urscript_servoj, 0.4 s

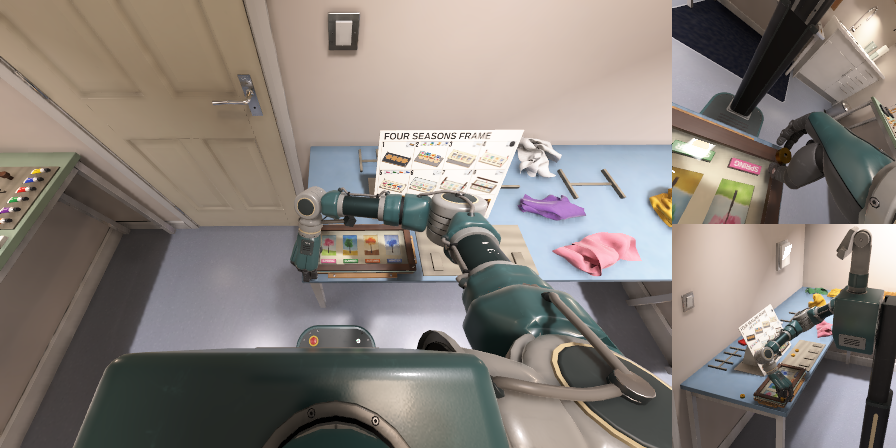R joints 55 16 -92 87 93 -82 -100, 324 65 829, 1 1 -100, -98 18 -1, 29, tips 19 25 125, 24 69 125, 6 69 125, -10 40 66, -21 39 59. Torso joints 793. Base. Head 0 62. Camera 118 -3 1495, 47 0 -88, 0 -100 0
servoj([0.9685, 0.2714, -1.6097, 1.5247, 1.6302, -1.4283, -1.7481])
rq_move(178)
set_thumb([0.019, 0.025, 0.125])
set_index([0.024, 0.069, 0.125])
set_middle([0.006, 0.069, 0.125])
set_ring([-0.010, 0.040, 0.066])
set_little([-0.021, 0.039, 0.059])
set_torso([0.793])
set_base([0.000, 0.000, 0.0000])
set_head([0.0006, 1.0811])

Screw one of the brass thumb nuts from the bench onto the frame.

servoj([1.0751, 0.0196, -1.8056, 1.3953, 1.5646, -1.7242, -2.3418])
rq_move(177)
set_thumb([0.013, 0.025, 0.124])
set_index([0.023, 0.069, 0.125])
set_base([0.000, 0.000, -0.0009])
